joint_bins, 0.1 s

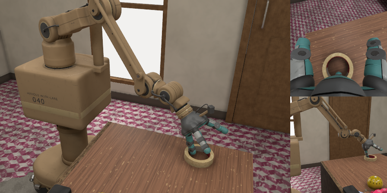R joints -71 70 139 1 41 120, 292 781 84, 23 72 -66, 72 -59 -38, 133, tips 0 -80 120, 70 40 120, -69 40 120. Torso joints 70. Camera 1065 816 639, -84 -29 -46, -34 94 2

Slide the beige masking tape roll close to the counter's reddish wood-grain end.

128 123 134 126 130 130 255 128 128 128 128 128 128 128 128 128 128
